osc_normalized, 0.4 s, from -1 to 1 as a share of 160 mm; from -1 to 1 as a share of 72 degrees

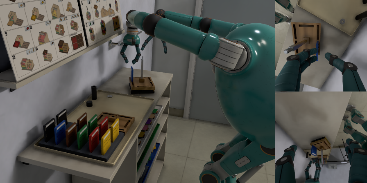R 619 -221 173, -14 55 -82, -97 -23 1, 126, tips 0 -75 146, 12 74 147, -12 74 147. L 627 43 164, 0 7 -100, 80 60 4, 19, tips 0 19 145, 12 -18 147, -12 -17 147. Base. Camera -141 1273 611, 46 -79 -40, -86 -51 3

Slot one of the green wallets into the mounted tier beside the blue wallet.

[0.000, 0.000, 0.000, 0.000, 0.000, 0.000, -1.00, 0.000, 0.000, 0.000, 0.000, 0.000, 0.000, 0.000, 0.000, 0.000, -0.206, 0.646, -0.041, 0.070, 0.097, -0.123, 0.69, 0.000, 0.000, 0.000, 0.000, 0.000, 0.000, 0.000, 0.000, 0.000, 0.000, 0.000, 0.000]
